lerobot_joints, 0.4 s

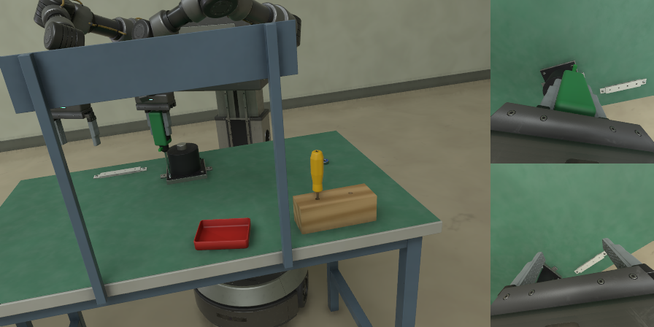R joints 116 22 -124 85 -68 26 -29, 593 -237 202, 0 0 -100, 0 -100 0, 110. L joints 116 -10 -112 97 -60 22 18, 442 -57 178, 0 0 -100, 0 -100 0, 42. Torso joints 765. Base. Camera 1483 615 575, -85 -33 -41, -32 94 -10
{"right_j1.pos": 116.1, "right_j2.pos": 21.8, "right_j3.pos": -124.4, "right_j4.pos": 85.0, "right_j5.pos": -68.1, "right_j6.pos": 26.0, "right_j7.pos": -28.9, "right_grip.pos": 100, "left_j1.pos": 116.3, "left_j2.pos": -10.0, "left_j3.pos": -112.4, "left_j4.pos": 96.8, "left_j5.pos": -60.1, "left_j6.pos": 22.4, "left_j7.pos": 17.6, "left_grip.pos": 38, "t1.pos": 764.9, "forward.pos": 0.0, "left.pos": 0.0, "turn_left.pos": 0.0}

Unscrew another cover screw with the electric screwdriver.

{"right_j1.pos": 116.0, "right_j2.pos": 21.6, "right_j3.pos": -124.5, "right_j4.pos": 84.6, "right_j5.pos": -68.0, "right_j6.pos": 26.2, "right_j7.pos": -29.2, "right_grip.pos": 100, "left_j1.pos": 115.6, "left_j2.pos": -10.1, "left_j3.pos": -112.8, "left_j4.pos": 96.5, "left_j5.pos": -59.7, "left_j6.pos": 22.1, "left_j7.pos": 17.4, "left_grip.pos": 27, "t1.pos": 764.5, "forward.pos": 0.1, "left.pos": 0.0, "turn_left.pos": 0.0}
